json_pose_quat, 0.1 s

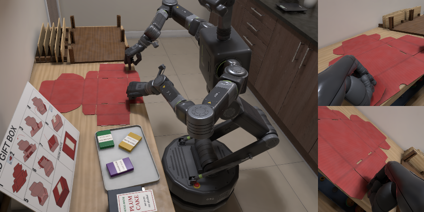R 460 -185 23, 9 9 -99, 96 25 11, 0, tips 21 44 80, 16 55 127, 6 44 74, -10 40 66, -22 39 60. L 463 56 22, 10 -48 -87, -96 20 -21, 0, tips 21 -44 80, 17 -48 124, 6 -44 74, -10 -40 66, -23 -39 60. Base. Camera 559 1152 853, -16 -76 -63, -99 14 7
{"right": {"position": [0.460, -0.185, 0.023], "rotation": [0.010, 0.611, 0.789, 0.063], "gripper": 0.000, "thumb": [0.021, 0.044, 0.080], "index": [0.016, 0.055, 0.127], "middle": [0.006, 0.044, 0.074], "ring": [-0.010, 0.040, 0.066], "little": [-0.022, 0.039, 0.060]}, "left": {"position": [0.463, 0.056, 0.022], "rotation": [0.113, 0.591, -0.766, 0.227], "gripper": 0.000, "thumb": [0.021, -0.044, 0.080], "index": [0.017, -0.048, 0.124], "middle": [0.006, -0.044, 0.074], "ring": [-0.010, -0.040, 0.066], "little": [-0.023, -0.039, 0.060]}, "base": [0.000, 0.000, 0.000]}

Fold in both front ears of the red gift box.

{"right": {"position": [0.461, -0.203, 0.024], "rotation": [0.009, 0.611, 0.789, 0.062], "index": [0.017, 0.049, 0.125]}, "left": {"position": [0.462, 0.056, 0.012], "rotation": [0.117, 0.594, -0.765, 0.219], "index": [0.017, -0.051, 0.126], "little": [-0.022, -0.039, 0.060]}}
